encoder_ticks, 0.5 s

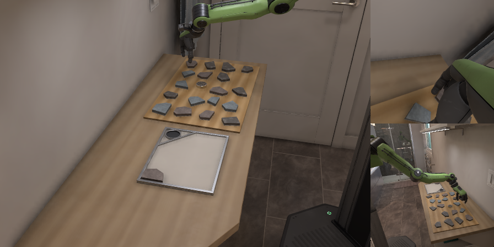R joints 25 38 46 -67 75, 466 -616 100, 0 2 -100, 0 -100 -2, 37, tips 15 11 124, 15 82 125, 6 44 74, -10 40 66. Torso joints 897. Base. Camera 1058 802 732, -33 -78 -53, -93 38 1
2337,2486,2577,1288,2899,37,15,11,124,15,82,125,6,44,74,-10,40,66,897,0,0,2048

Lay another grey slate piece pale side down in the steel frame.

2221,2478,2708,1093,3178,40,15,9,124,15,85,125,6,44,75,-10,40,66,897,0,0,2048
